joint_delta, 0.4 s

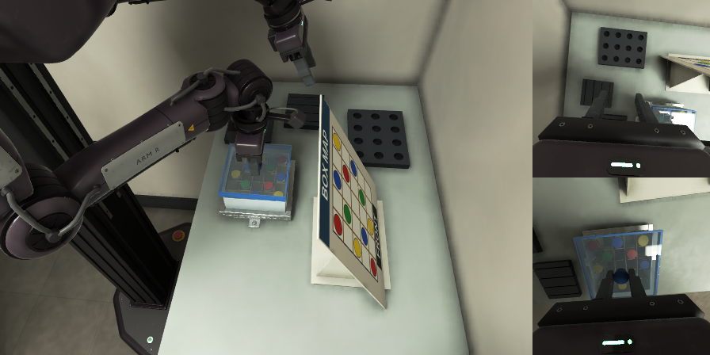R joints -3 3 -55 92 17 -88 39, 286 55 100, -1 0 -100, -1 -100 0, 26. L joints -25 7 6 125 -37 -74 37, 388 231 207, 39 0 -92, 0 -100 0, 50. Torso joints 945. Base. Camera 392 -420 708, -11 58 -80, 99 11 -5

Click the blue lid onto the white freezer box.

R496495511479491526489491 B500500500
